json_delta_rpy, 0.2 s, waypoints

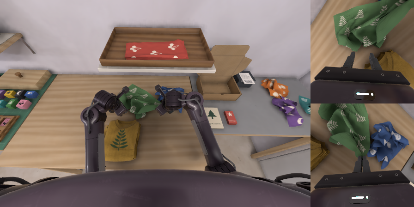R 499 -41 915, 42 16 -89, 65 -74 17, 3. L 499 183 915, 42 -9 -90, -72 -64 -27, 45. Base. Head 0 55. Camera 127 0 1489, 57 0 -82, 0 -100 0

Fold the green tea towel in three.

{"right": {"position": {"x": -11.0, "y": -15.4, "z": 9.3}, "rotation": {"roll": -1.0, "pitch": 0.0, "yaw": -1.0}, "grip": 0.00}, "left": {"position": {"x": 0.0, "y": 0.2, "z": -0.1}}, "base": {"forward": -0.1, "left": 0.0, "turn_left": 0.0}}
